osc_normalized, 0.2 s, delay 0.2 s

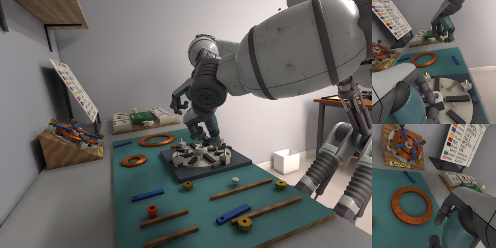R 640 -247 122, -1 0 -100, 66 -76 -1, 11, tips 24 36 133, 26 80 135, 9 55 92. L 673 57 86, -31 -15 -94, -34 94 -4, 0, tips 24 -43 133, 27 -72 135, 9 -55 80. Base. Camera 922 626 313, -30 -92 -25, -94 33 -9

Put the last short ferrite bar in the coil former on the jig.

[0.000, 0.000, 0.000, 0.000, 0.000, 0.000, 0.81, 0.000, 0.000, 0.000, 0.000, 0.000, 0.000, 0.000, 0.000, 0.000, -0.078, -0.189, 0.001, 0.024, 0.017, 0.221, 1.00, 0.000, 0.000, 0.000, 0.000, 0.000, 0.000, 0.000, 0.000, 0.000, 0.000, 0.000, 0.000]
